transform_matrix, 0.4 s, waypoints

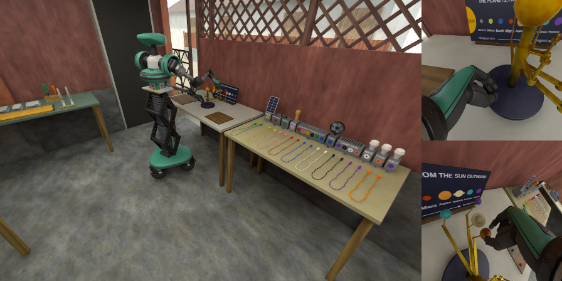R 574 -338 1001, 0 1 -100, 29 -96 -1, 9, tips 15 29 125, 15 65 126, 7 43 73, -10 40 65, -21 39 59. L 454 -199 840, 13 -52 -84, -97 -26 0, 6, tips 15 -36 124, 24 -57 125, 7 -58 125, -10 -41 66, -22 -39 60. Base. Camera -1255 -1616 1659, 68 51 -53, 60 -80 -1
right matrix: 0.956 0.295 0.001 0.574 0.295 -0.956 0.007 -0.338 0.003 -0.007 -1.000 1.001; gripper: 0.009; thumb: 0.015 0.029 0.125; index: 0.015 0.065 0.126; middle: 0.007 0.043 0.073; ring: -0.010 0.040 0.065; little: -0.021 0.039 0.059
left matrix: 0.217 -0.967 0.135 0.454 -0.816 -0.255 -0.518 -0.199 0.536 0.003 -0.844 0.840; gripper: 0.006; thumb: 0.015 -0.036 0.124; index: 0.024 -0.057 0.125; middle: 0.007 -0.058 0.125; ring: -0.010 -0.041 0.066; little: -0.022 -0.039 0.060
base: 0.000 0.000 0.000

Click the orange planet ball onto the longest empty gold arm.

right matrix: 0.958 0.287 -0.003 0.574 0.287 -0.958 0.008 -0.338 0.000 -0.009 -1.000 1.005; gripper: 0.000; thumb: 0.015 0.034 0.124; index: 0.016 0.058 0.125; middle: 0.007 0.043 0.074; ring: -0.010 0.040 0.066
left matrix: 0.228 -0.966 0.125 0.453 -0.823 -0.260 -0.505 -0.195 0.520 0.013 -0.854 0.828; gripper: 0.011; thumb: 0.015 -0.036 0.125; index: 0.024 -0.057 0.126; middle: 0.006 -0.067 0.130; little: -0.021 -0.039 0.060
base: 0.001 0.000 0.000
